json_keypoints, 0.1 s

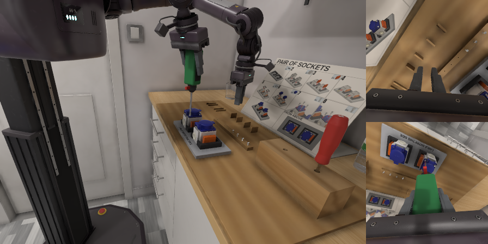R 425 121 233, 18 29 -94, -85 52 0, 42. L 596 257 106, 0 0 -100, -45 -89 0, 17. Base. Camera 512 -476 317, -17 90 -41, 98 21 5
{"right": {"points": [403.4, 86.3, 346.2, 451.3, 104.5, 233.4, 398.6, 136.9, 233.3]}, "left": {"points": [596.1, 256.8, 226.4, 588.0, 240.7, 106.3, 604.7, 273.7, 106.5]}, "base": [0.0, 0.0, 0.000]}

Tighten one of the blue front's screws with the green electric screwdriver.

{"right": {"points": [406.1, 84.7, 348.9, 447.6, 109.1, 236.0, 401.4, 132.8, 236.0]}, "left": {"points": [596.2, 257.1, 226.0, 588.1, 240.9, 105.9, 604.7, 273.9, 106.1]}, "base": [-0.1, 0.0, 0.000]}
